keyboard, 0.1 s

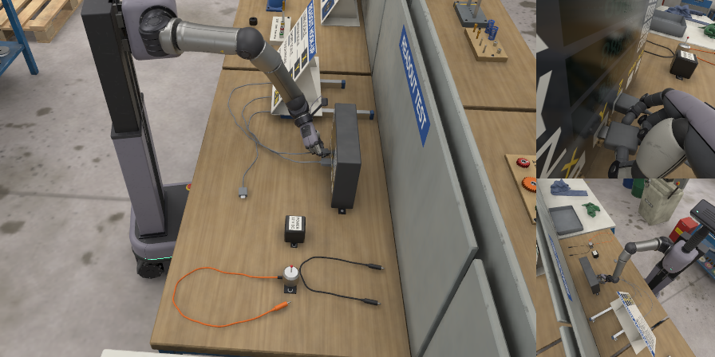R 194 1082 1208, 60 80 -8, -14 1 -99, 13, tips 7 22 90, 16 56 93, 5 38 53, -8 36 47. Base. Camera 1135, 0 71 71, 100 0 0

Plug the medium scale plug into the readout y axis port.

> a2 f1 x13
